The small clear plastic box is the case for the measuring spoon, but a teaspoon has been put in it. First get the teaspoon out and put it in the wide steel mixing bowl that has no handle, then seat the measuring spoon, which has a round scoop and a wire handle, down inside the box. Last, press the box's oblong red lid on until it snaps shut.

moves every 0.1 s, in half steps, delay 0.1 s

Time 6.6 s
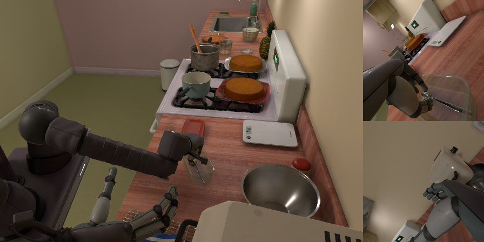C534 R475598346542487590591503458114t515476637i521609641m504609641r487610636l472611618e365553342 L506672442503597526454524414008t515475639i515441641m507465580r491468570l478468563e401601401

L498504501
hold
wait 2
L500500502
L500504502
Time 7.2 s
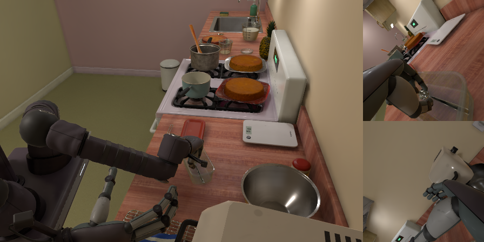C534 R475598346542487590591503458114t515476637i521609641m504609641r487610636l472611618e365553342 L506674442504597526454524414008t515475639i515441641m507465580r491468570l478468563e401602401

L500506502
L498508501
L498510501
L497510503
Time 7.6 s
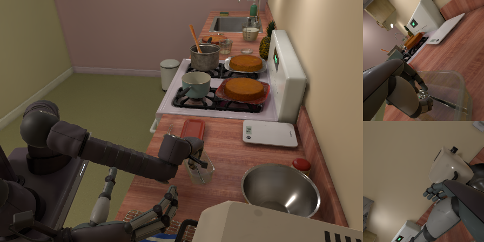C534 R475598346542487590591503458114t515476637i521609641m504609641r487610636l472611618e365553342 L506675442504597526454524414008t515475639i515441641m507465580r491468570l478468563e401602401

L497510503
L497510503
L498498501
hold
hold
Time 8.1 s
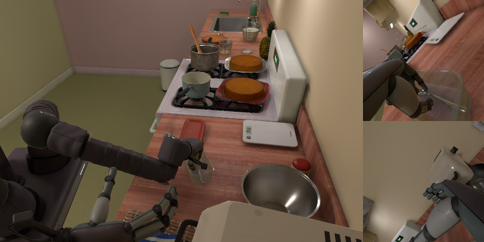C534 R475598346542487590591503458114t515476637i521609641m504609641r487610636l472611618e365553342 L506676441503597525454524414007t515475639i515440641m507465580r491468570l478468563e402603401

Lt501501501
hold
Lt501501501
Lt500495500i500505500
L499502504500504500500t500494500
L499504504500508500500t500494500i500506500
